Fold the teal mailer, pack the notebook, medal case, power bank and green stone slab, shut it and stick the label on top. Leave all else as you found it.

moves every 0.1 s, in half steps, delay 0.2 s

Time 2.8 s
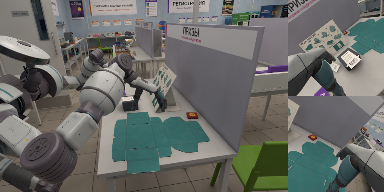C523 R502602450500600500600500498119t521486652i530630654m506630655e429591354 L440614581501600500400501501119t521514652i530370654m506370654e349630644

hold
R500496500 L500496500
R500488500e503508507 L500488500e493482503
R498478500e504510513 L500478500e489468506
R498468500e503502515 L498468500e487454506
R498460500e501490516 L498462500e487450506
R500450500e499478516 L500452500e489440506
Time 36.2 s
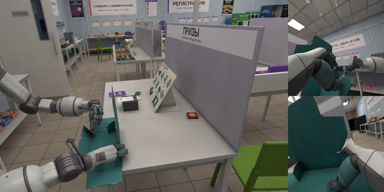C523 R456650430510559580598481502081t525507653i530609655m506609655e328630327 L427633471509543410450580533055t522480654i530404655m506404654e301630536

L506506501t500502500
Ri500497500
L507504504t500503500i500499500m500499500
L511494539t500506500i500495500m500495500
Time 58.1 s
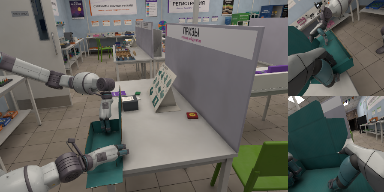C523 R458649429510560580598480503079t523510653i530608655m506609655e329629326 L440645483497598519485481597014t525451648i530416656m506418652e345594553

Ri500499500 Lt502476486i500501500m501512494
Rt480492497 Lt502477486m501512494
Ri501499500 Lm500512494
Rt480491497 Lm500512494
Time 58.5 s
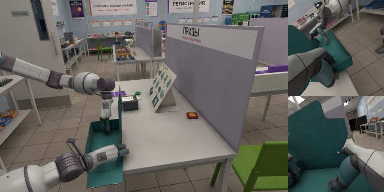C523 R458649429510560579598480503078t523509653i529608655m506609655e330628325 L440646484497598519485481597007t525447646i531417656m507422650e344594553

hold
L505498487500500500500
Ri501500500 L504498489
Rt480490497 L504498493
L503498494
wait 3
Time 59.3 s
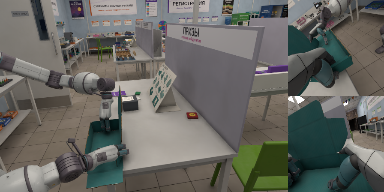C523 R458649429510560580598481503079t523509653i530608655m506609655e329629326 L440645484497598519486481597007t525447646i531418656m507422650e344594554

Ri499500500 L504504493
L503510494
Rt480490496 L503514494
Rt480489496 L505518495
hold
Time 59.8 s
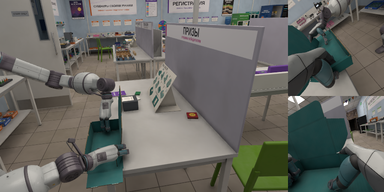C523 R458649429510560580598480503079t523509653i529609655m506609655e330628326 L440646484498598519486481597006t525446645i531418656m507422650e344594554

Rt480490497
Rt480491497
Rt480492497i501498500
Rt480493497
Rt480494497
hold
